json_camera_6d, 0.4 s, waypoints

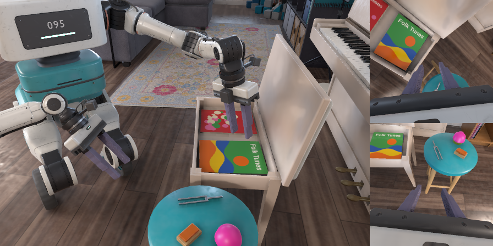R -196 134 825, 62 72 30, -24 54 -80, 60. L 172 24 830, 23 82 52, 63 28 -73, 46. Camera 1106, 0 -83 -56
{"right": {"position": [-0.196, 0.134, 0.825], "rotation": [0.745, -0.427, -0.513, -0.242, 0.544, -0.803], "gripper": 0.060}, "left": {"position": [0.172, 0.024, 0.830], "rotation": [0.741, -0.494, 0.455, 0.630, 0.276, -0.726], "gripper": 0.046}}

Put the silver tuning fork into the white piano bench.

{"right": {"position": [-0.243, 0.132, 0.787], "rotation": [0.739, -0.367, -0.565, -0.340, 0.521, -0.783], "gripper": 0.060}, "left": {"position": [0.111, 0.104, 0.808], "rotation": [0.894, -0.368, 0.254, 0.407, 0.433, -0.804], "gripper": 0.046}}
